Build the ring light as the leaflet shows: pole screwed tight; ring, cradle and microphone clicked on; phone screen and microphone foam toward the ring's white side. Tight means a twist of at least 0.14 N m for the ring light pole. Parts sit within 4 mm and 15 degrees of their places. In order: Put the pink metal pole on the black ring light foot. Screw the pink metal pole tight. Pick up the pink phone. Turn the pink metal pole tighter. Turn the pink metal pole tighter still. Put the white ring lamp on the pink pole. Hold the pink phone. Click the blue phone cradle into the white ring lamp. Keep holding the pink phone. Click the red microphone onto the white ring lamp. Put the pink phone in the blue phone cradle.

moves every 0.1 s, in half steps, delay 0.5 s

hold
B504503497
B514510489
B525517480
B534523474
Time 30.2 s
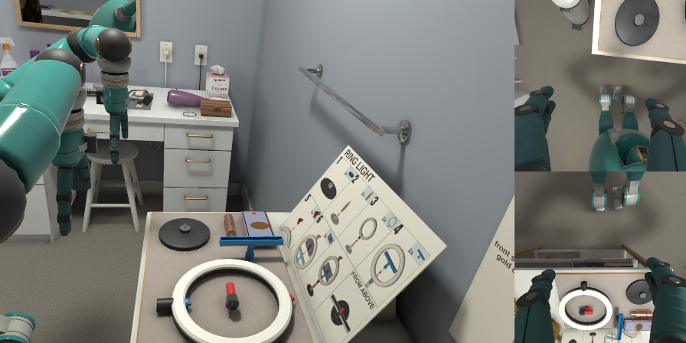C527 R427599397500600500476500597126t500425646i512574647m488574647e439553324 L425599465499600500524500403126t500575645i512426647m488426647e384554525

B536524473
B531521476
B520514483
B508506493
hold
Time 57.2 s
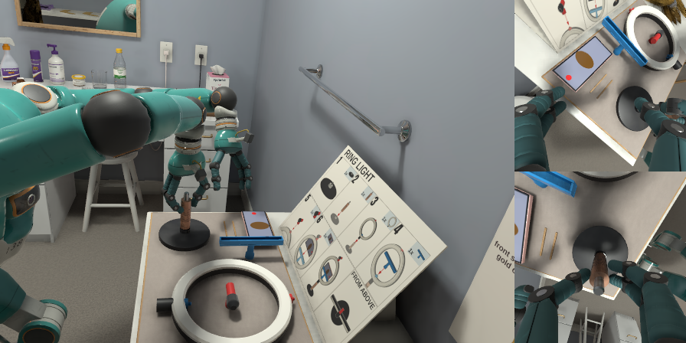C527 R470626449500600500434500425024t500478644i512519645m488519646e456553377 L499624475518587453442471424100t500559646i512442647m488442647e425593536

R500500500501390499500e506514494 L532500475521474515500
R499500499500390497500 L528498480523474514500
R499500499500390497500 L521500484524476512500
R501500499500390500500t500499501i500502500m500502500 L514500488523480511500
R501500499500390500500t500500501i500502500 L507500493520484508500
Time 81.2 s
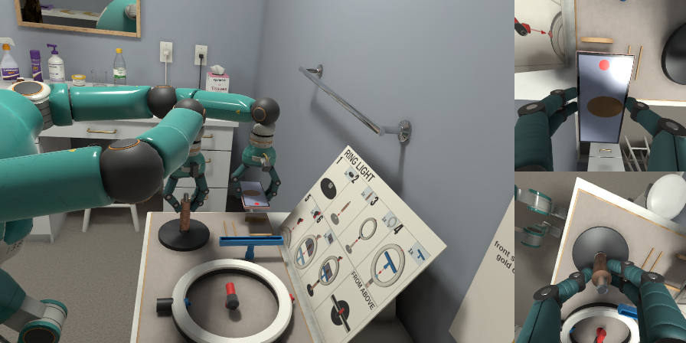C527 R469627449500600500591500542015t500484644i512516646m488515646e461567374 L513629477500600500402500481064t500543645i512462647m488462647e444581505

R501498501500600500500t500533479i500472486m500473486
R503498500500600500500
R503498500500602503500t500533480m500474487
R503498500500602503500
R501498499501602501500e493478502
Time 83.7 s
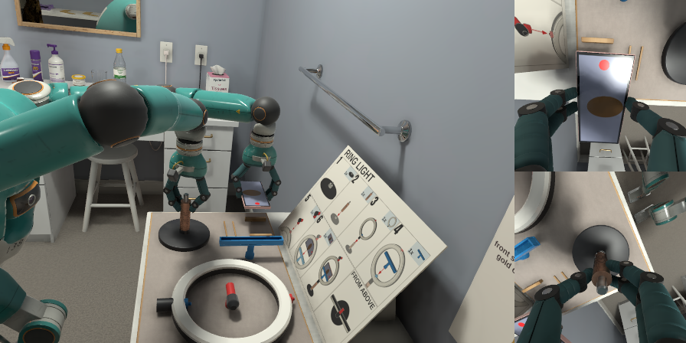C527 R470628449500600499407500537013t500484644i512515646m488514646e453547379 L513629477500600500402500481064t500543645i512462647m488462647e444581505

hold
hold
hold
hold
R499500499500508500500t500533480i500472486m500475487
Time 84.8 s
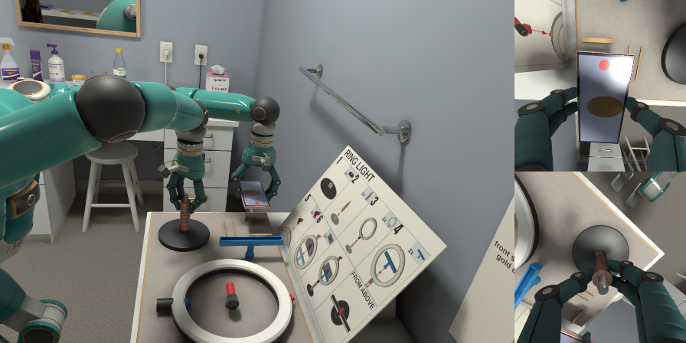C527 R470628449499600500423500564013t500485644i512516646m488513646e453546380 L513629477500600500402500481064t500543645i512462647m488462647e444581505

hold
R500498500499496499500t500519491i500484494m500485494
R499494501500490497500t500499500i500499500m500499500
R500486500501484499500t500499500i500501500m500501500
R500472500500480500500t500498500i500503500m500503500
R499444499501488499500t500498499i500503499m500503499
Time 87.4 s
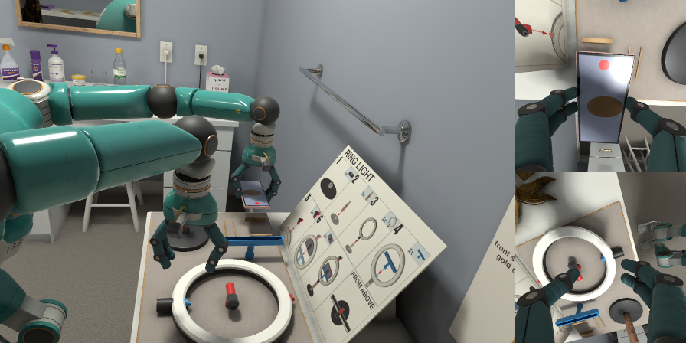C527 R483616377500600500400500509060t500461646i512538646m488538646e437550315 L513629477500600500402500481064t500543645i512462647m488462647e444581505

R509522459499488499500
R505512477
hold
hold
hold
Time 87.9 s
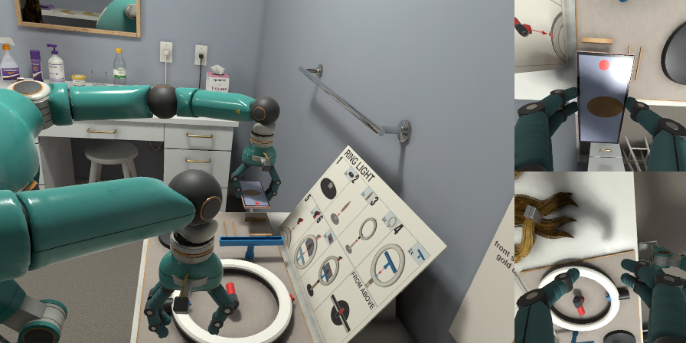C527 R488624352500600501400500493060t500461646i512538646m488538646e430557304 L513629477500600500402500481064t500543645i512462647m488462647e444581505

hold
B499500501
B496498509
B489495523
B480491539
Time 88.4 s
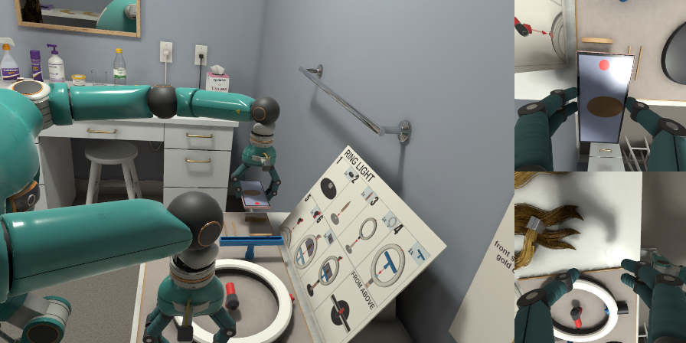C527 R489626348500600500401501489060t500461646i512538646m488538646e429558303 L513629478500600500402500481064t500543645i512462647m488462647e444581505

R496498499500500500500 B473488552
B468485562
B466484567
B465483569
B467484565
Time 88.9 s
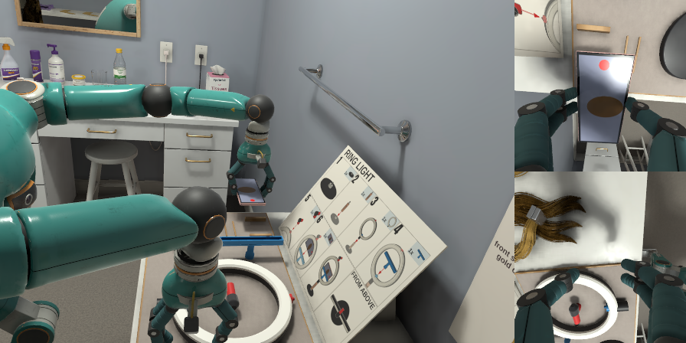C527 R489627355500600500402500482060t500461646i512538646m488538646e432558306 L505630485500600500403500475064t500543645i512462647m488462647e434581509

B471486558
B477489548
B484492534
B492496516
hold
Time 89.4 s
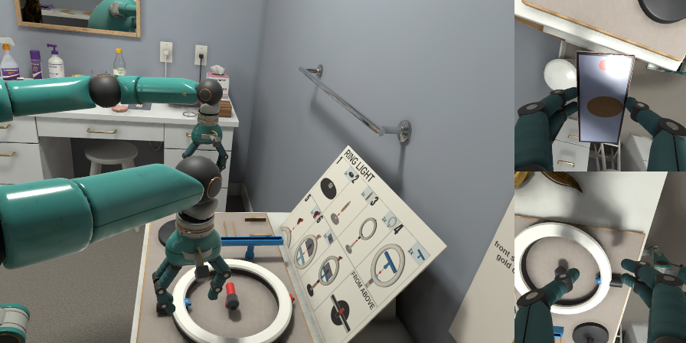C527 R484626379500600500409500458060t500461646i512538646m488538646e441558317 L467629509500600500412500452064t500543645i512462647m488462647e393581514

hold
hold
Lt500478497i500520496m500519496
hold
hold
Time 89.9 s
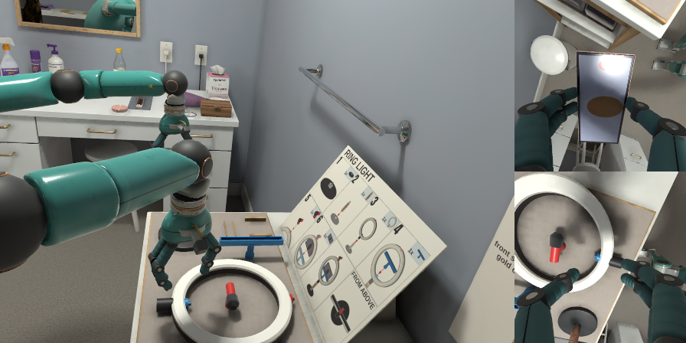C527 R480626388500600500414500449060t500461646i512538646m488538646e445558323 L450629516501600500418500443064t500543645i512462647m488462647e376581514

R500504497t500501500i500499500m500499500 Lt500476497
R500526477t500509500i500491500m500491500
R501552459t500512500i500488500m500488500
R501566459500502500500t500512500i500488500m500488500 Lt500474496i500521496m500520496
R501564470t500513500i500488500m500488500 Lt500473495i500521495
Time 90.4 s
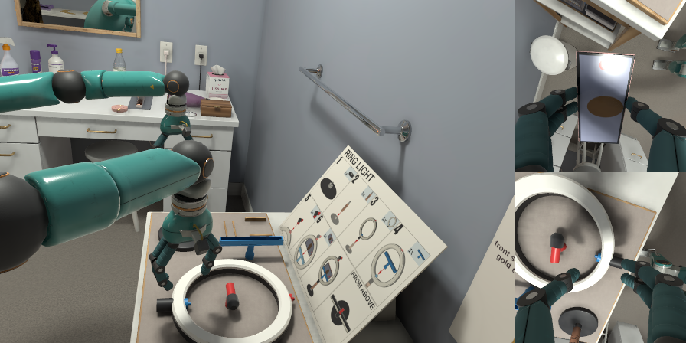C527 R481626388500600500414500449060t500461646i512538646m488538646e445558323 L450629516500600500418500443064t500544645i512463647m488462646e376581514

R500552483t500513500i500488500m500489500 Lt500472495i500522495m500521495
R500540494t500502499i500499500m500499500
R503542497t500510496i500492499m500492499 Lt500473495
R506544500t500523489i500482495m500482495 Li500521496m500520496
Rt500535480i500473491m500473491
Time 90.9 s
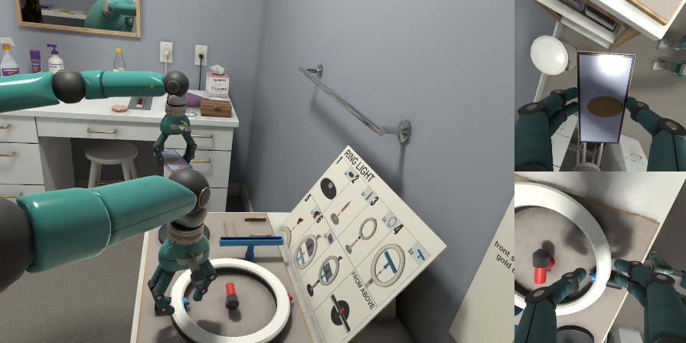C527 R481639380500600500414500450034t500474646i512525646m488525646e443562318 L450629516500600500418500443064t500544646i512463646m488462646e376581514

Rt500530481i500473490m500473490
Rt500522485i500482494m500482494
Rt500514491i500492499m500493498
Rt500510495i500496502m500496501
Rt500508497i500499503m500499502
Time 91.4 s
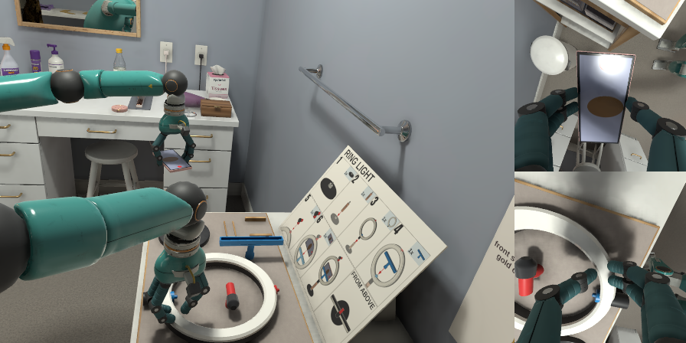C527 R479641380499600500414499450007t500491641i512515642m488515642e443563318 L449629516501600500418500443064t500544646i512463646m488463646e376581514

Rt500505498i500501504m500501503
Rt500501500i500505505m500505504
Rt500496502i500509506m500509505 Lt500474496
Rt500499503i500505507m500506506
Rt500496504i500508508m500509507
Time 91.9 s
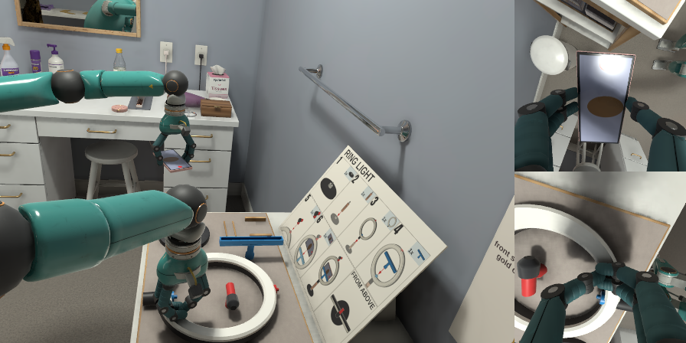C527 R481642381501600501414501450000t500497638i512502637m488501638e444563318 L450629516501600500418500443064t500544646i512463646m488463646e376581514

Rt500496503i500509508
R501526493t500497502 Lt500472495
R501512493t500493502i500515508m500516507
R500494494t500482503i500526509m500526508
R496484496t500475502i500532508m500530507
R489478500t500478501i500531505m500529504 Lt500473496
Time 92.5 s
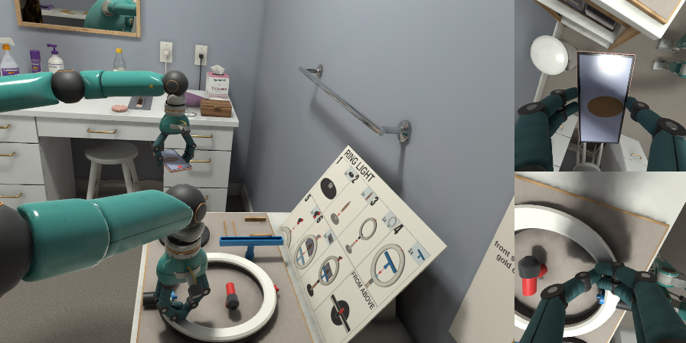C527 R480642381501600501414502450000t500492643i512501638m488501639e444563318 L450629516501600500418500443064t500544646i512463646m488463646e376581514

R482478507500498500500i500525501m500523500
R479482513500496500500i500510500m500511500
R478488515500496500500i500501500m500502500
R476494513499496501500m500497500e500490506 Lt500472494i500522495m500521495
R483498509i500497500
R489498506500498500500
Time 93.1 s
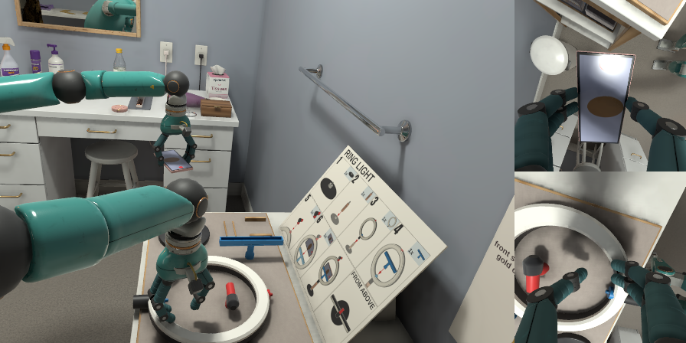C527 R479638380500600500414500450047t500467646i512531647m488531647e443562317 L450629516500600500418500443064t500544646i512463646m488463646e376581514

R494500503
hold
Lt500473495i500521495m500521496
hold
hold
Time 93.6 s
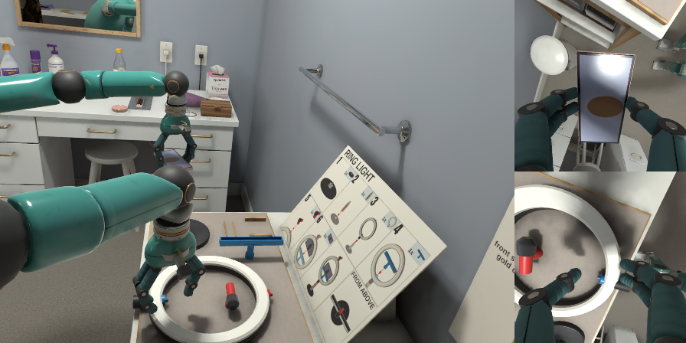C527 R474636384500600500415500447055t500464646i512536647m488536647e442561317 L450629516500600500418500443064t500544646i512463646m488463646e376581514

R489520492501502501500t500509500i500492500m500491500
R479538485501504501500t500512500i500488500m500488500
R480542486t500512500i500488500m500488500
R487536490500502500500t500513500i500488500m500487500
R493526493t500503500i500498500m500499500
R497514497t500512496i500491497m500491497
Rt500525488i500480492m500480492
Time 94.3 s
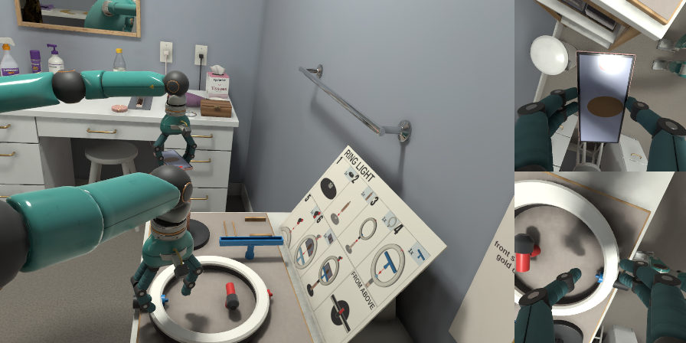C527 R472639383500600500415500447048t500467646i512533647m488532647e442562316 L450629516500600500418500443064t500544646i512463646m488463646e376581514

R500502500t500537478i500470486m500469486
Rt500532482i500475490m500473489
Rt500533480i500474488m500472487
Rt500535478i500472487m500470486
hold
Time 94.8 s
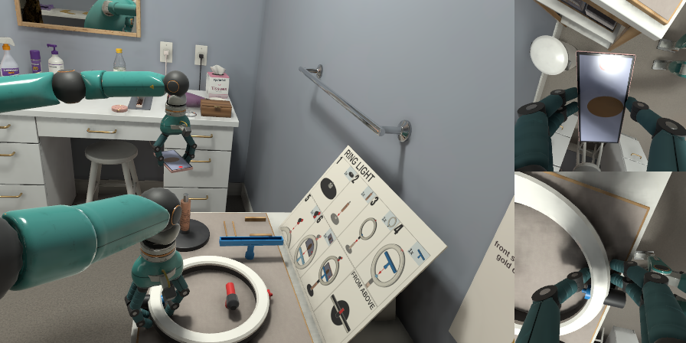C527 R469646381500600500414500449022t500481645i512520646m488520646e442563315 L450629516500600500418500443064t500544646i512463646m488463646e376581514

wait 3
R500486500
R500472500500500497500
R497456497503500491500
R497446497505502483500
R496438513507502473500
R496438533507502467500
R497444555506502465500
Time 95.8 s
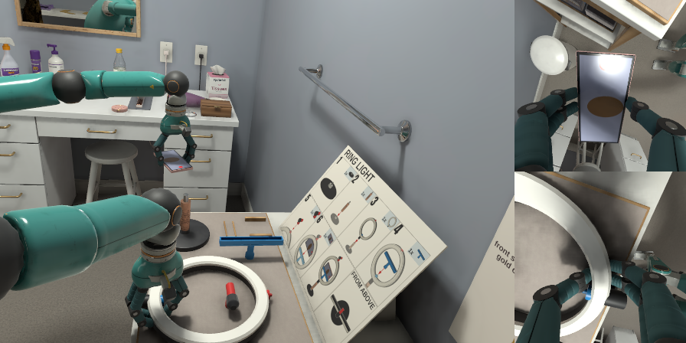C527 R469644381499600500414500448018t500483644i512518645m488518645e441563314 L450629516500600500418500443064t500544646i512463646m488463646e376581514

R497450569508500463500e516474535
R497456578508500463500e524468551
R497458581508500463500e527468562
R494462581508500463500
R496466579509502464500
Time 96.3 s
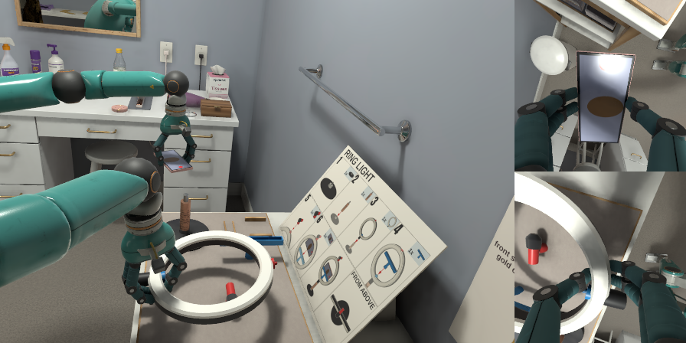C527 R469629385521598504416520450018t500483644i512518645m488518645e439561312 L450629516500600500418500443064t500544646i512463646m488463646e376581514

R496468576509502464500
R494468572509500464500
R493470565509500464500e511478583
R494472558508502463500e509480586
R495472554508502463500e506486583
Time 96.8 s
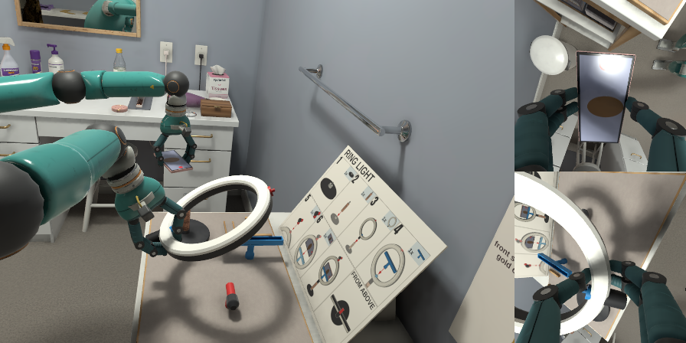C527 R469618407552585510428550452018t500483644i512518645m488518645e446553330 L450629516500600500418500443064t500544646i512463646m488463646e376581514

R495474548509500464500e503492575
R495476540509500464500e500496569
R495478534509500464500
R496482527508498463500
R499484521508498463500
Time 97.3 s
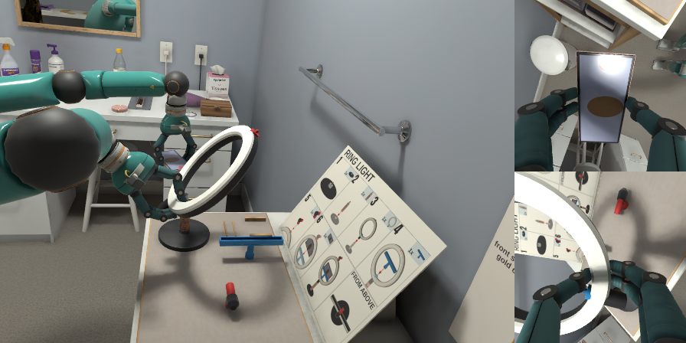C527 R469609425578561515449575458018t500483644i512518645m488518645e449547353 L450629516500600500418500443064t500544646i512463646m488463646e376581514

R502492516509496464500e492504554
R506498511508494466500e487496551
R509506508505492472500e492504540
R511514505504492476500e502516527
R513516504503492483500e505520515
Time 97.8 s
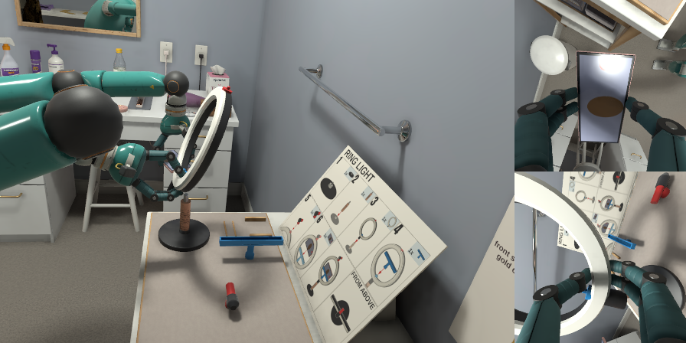C527 R468602435593531519478591464018t500483644i512518645m488518646e449548370 L450629516500600500418500443064t500544646i512463646m488463646e376581514

R511516503501494490500e504518510
R506508500t500534479m500469484
hold
R500500500500500500500
R500500500
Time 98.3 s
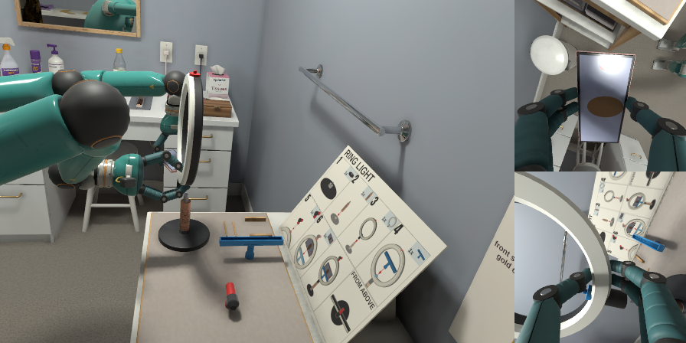C527 R471603438596503527506595468018t500483644i512518645m488519646e448551379 L450629516500600500418500443064t500544646i512463646m488463646e376581514

hold
hold
hold
R501500501
R500502506500502503500
R500504508500502506500
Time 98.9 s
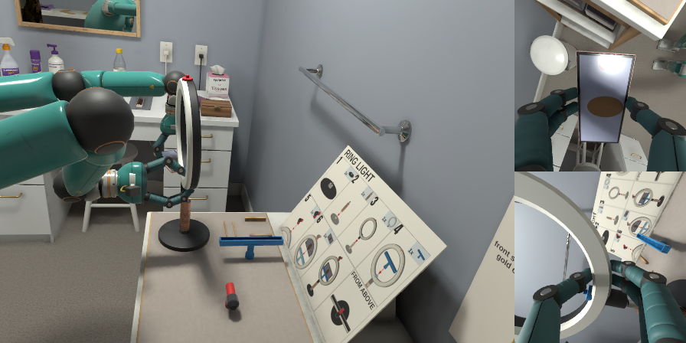C527 R472605438596500529509595469018t500484643i512518645m488519646e449552380 L450629516500600500418500443064t500544646i512463646m488463646e376581514

R500506508499502507500
R500508506
R500508503
R500508500
R500510500
R500510500e495504514
R500510500e492500517
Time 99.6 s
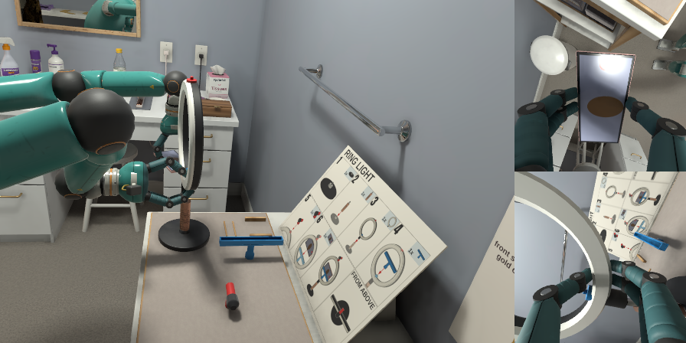C527 R472606440596504527506595468018t500484643i512518645m488519646e449552381 L450629516500600500418500443064t500544646i512463646m488463646e376581514

R500508500e492496514
R500510500e493496513
R500510500t500533480i500471486m500468484e496500510
R500508500500502500500
R500510500
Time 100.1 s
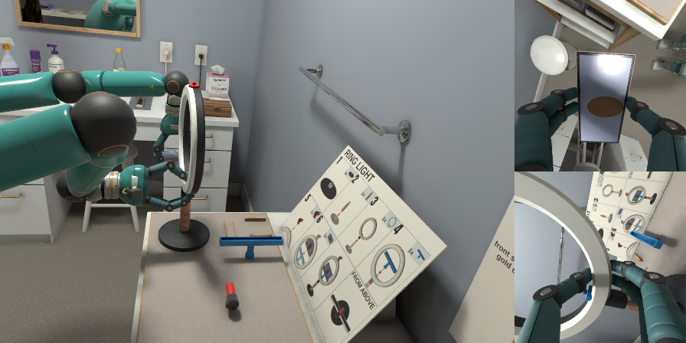C527 R472609440596504527505595468018t500484643i512518645m488519646e448553383 L450629516500600500418500443064t500544646i512463646m488463646e376581514

R500512500
R501516499
R501520499
R500522500
R500524500t500536480i500474487m500471485
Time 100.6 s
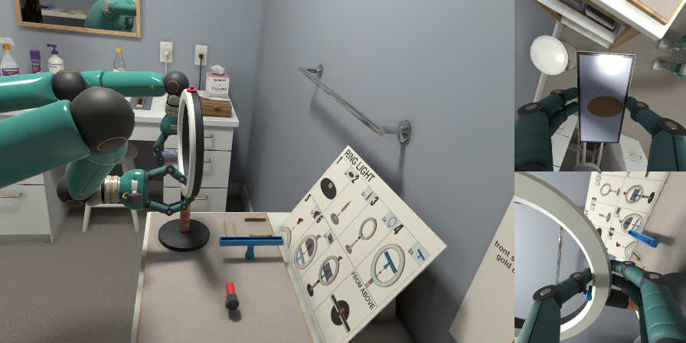C527 R472611440596503527506594468018t500483644i512518645m488518646e447554386 L450629516500600500418500443064t500544646i512463646m488463646e376581514

hold
R501522501t500538477i500475487m500473486
hold
hold
R501510501t500537479i500477488m500475487
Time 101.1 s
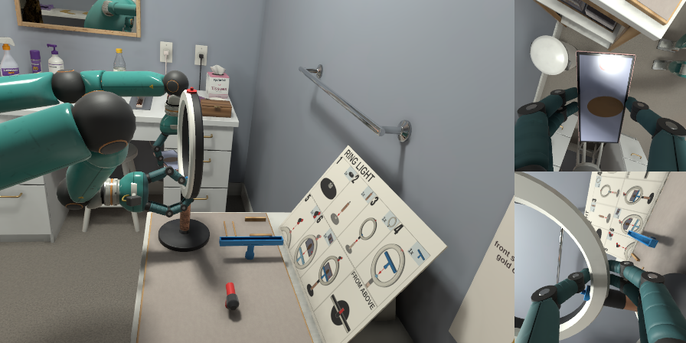C527 R472612440596502527507595469018t500481644i512515645m488516645e448555387 L450629516500600500418500443064t500544646i512463646m488463646e376581514

R501500501t500532484i500481491m500480490
R501494501t500527488i500484493m500483493
R501492501t500524490i500485494m500483493
R501492501t500521491m500482493
Rt500518493i500484493m500482493
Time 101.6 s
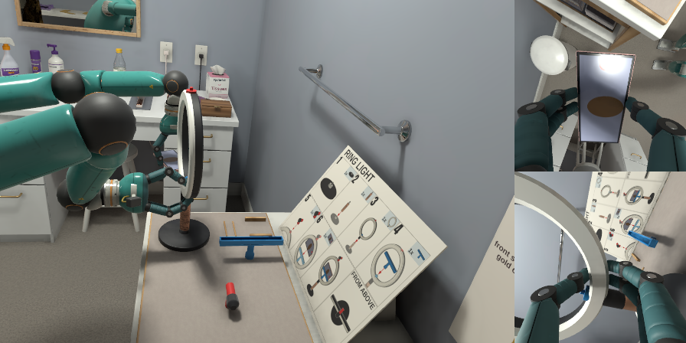C527 R472612440596502527507595468018t500480644i512515645m488515645e448555387 L450629516500600500418500443064t500544646i512463646m488463646e376581514

Rt500515494i500484494m500484494
Rt500514495i500485494
R503498500t500510497i500489496m500488496
Rt500504499i500496499m500496499
R503500500t500499500i500501500m500501500
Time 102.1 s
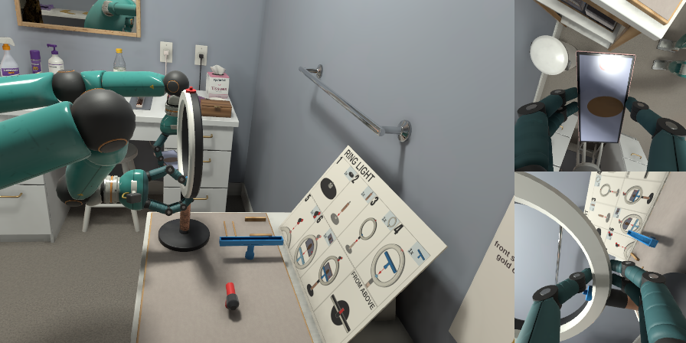C527 R472611440596504527505594467019t500483644i512518646m488519646e448554386 L450629516500600500418500443064t500544646i512463646m488463646e376581514

R500500500t500498500i500502500m500502500
R496500499t500497500i500503500m500503500e497496506
R489500497t500496500i500504500m500504500e493490510
R480500495t500487500i500512500m500511500e489488517
R470500491t500488501e482484524
R464502491499500501500t500490501m500508500e477482533
R460520492494506509500e475490540
R459538494489512514500e477502547
R464554488482514522500t500499500e482508538
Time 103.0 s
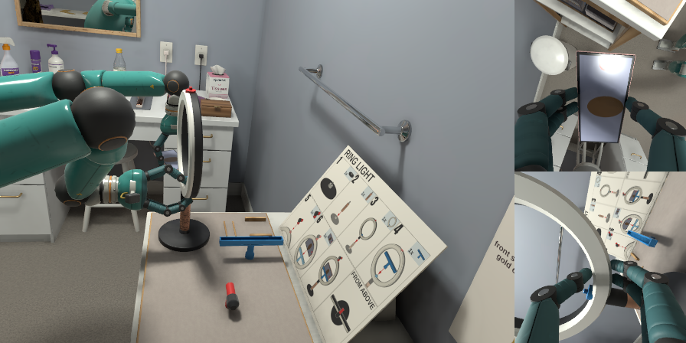C527 R471611440596504527505595468026t500479644i512522646m488523647e447553387 L450629516500600500418500443064t500544646i512463646m488463646e376581514

R478558479479512524500t500499500e495510517
R501560467474508525500e511508488
R528554457471502525500e525502457
R554542450472496523500e538488417
R574528449474490522500e543490386
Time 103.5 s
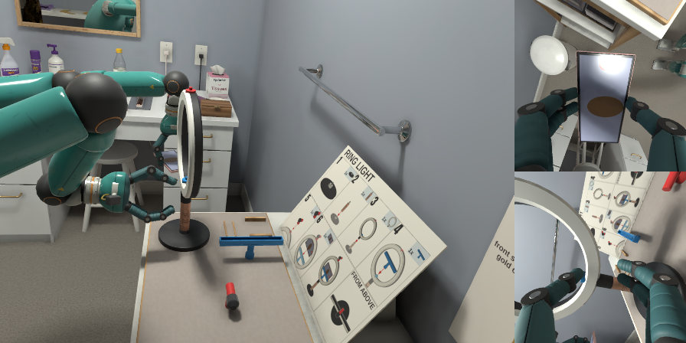C527 R460617437597513521496592462049t500467645i512533646m488533647e440551398 L450629516500600500418500443064t500544646i512463646m488463646e376581514

R587516450476484522500e543498352
R594504455478480523500e534508327
R591496463479476522500e518516326
R587486473483474520500e500522350
R579482482488472521500e488518380
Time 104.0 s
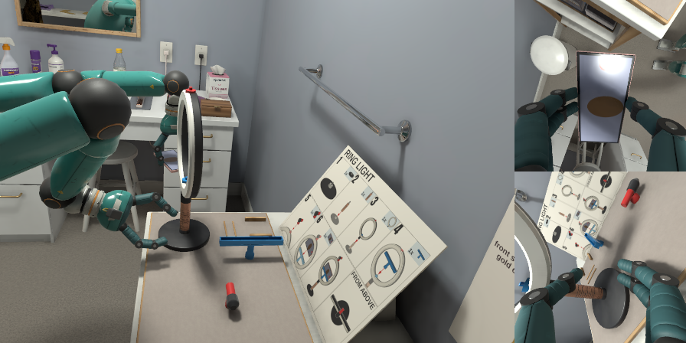C527 R467632426592538512476577441050t500466645i512533646m488533647e447551383 L450629516500600500418500443064t500544646i512463646m488463646e376581514

R568482490489472523500e486518411
R557480499491472524500e488514438
R547482503493472524500 Li500521496m500520496
R538484509495472523500e494500483
R533488515498472523500e500504494
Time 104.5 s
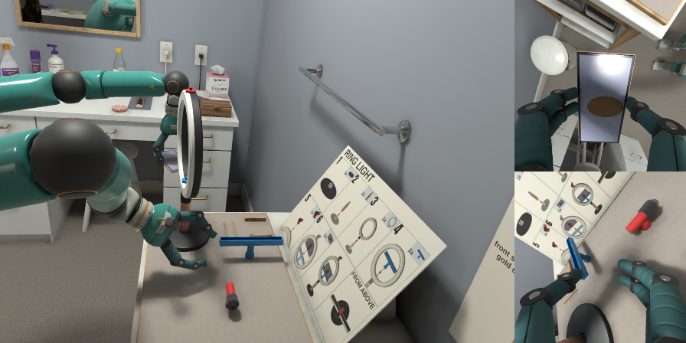C527 R488633417580557518474560424050t500466645i512533646m488533647e452554348 L450629516500600500418500443064t500544646i512463646m488463646e376581514

R529492516499470524500
R524494518498470523500
R520498517499472521500
R517502517500470523500
R517506517500470523500
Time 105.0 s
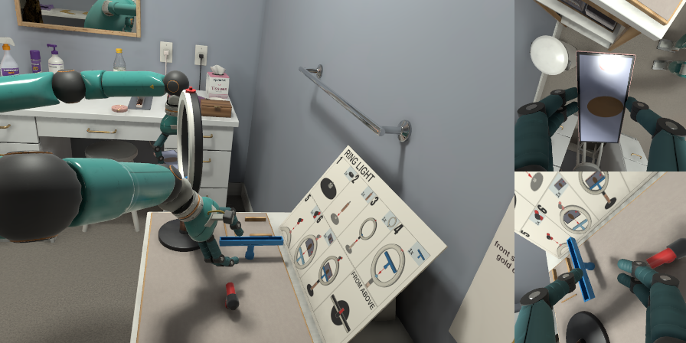C527 R503628418555577532484548414050t500466645i512533646m488533647e449557333 L450629516500600500418500443064t500544646i512463646m488463646e376581514

R516510518502470521500
R514514517502468521500
R514516514503468520500
R514516511503474517500
R511514508502478513500
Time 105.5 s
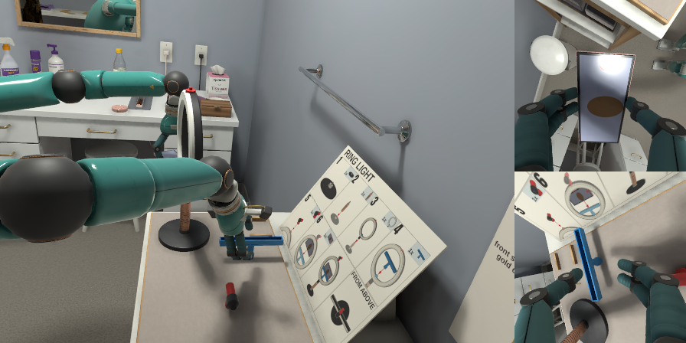C527 R509628423526586543497545411050t500466645i512533646m488533647e452561339 L450629516500600500418500443064t500544646i512463646m488463646e376581514

R509512506502484510500
R507508504502490507500
R503504503
R500502500500498500500
hold
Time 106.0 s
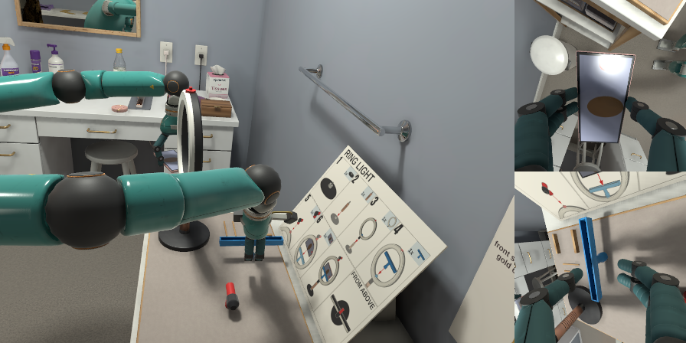C527 R512632427497587549512549413050t500466645i512533646m488533647e457571352 L450629516500600500418500443064t500544646i512463646m488463646e376581514

hold
Rt500490500i500490500m500492500
Rt500475500i500481499m500482500
Ri500473492m500473492
Ri500474490m500473490
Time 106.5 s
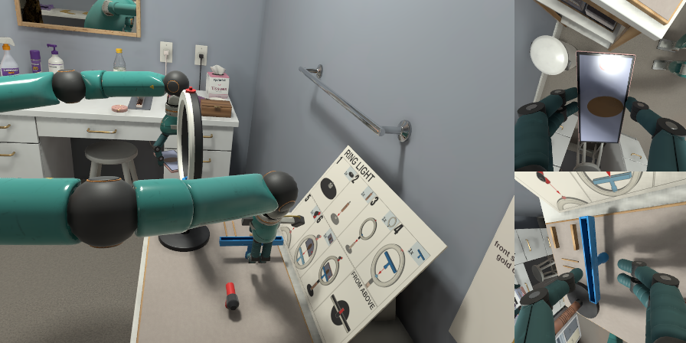C527 R513633428490587549516550415050t500466645i512533646m488533647e458574356 L450629516500600500418500443064t500544646i512463646m488463646e376581514

Ri500475488m500474488
Ri500478486m500478486
Ri500484487m500484487
Rm500490489
hold
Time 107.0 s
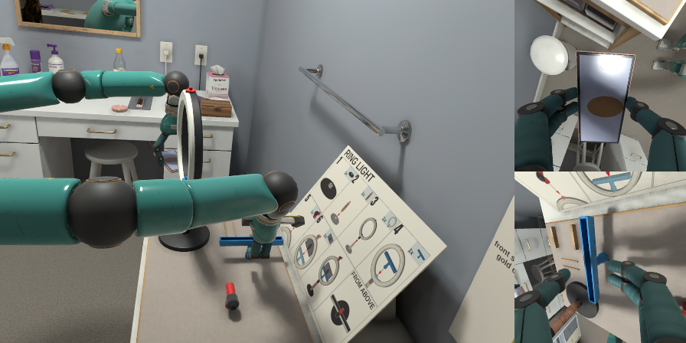C527 R513633428490587549516550415049t500443646i512509641m488509642e458574356 L450629516500600500418500443064t500544646i512463646m488463646e376581514

Rm500498498
hold
hold
R500510506
R500522511501498499500
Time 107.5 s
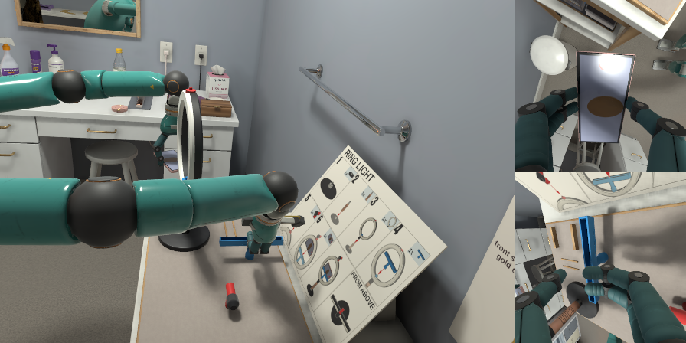C527 R513633428490587549516550415028t500442645i512487625m488486625e458574356 L450629516500600500418500443064t500544646i512463646m488463646e376581514

R500532508
R501536501500500500500
R500534500
R500530503t500501500
R499520504t500502500
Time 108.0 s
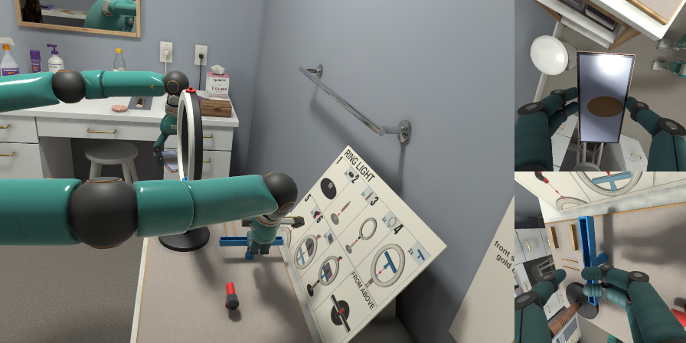C527 R513635429490586549517550415028t500441645i512486625m488486625e458576357 L450629516500600500418500443064t500544646i512463646m488463646e376581514

R499510504t500503500
Rt500503500
R500502500
Rt500502500
hold
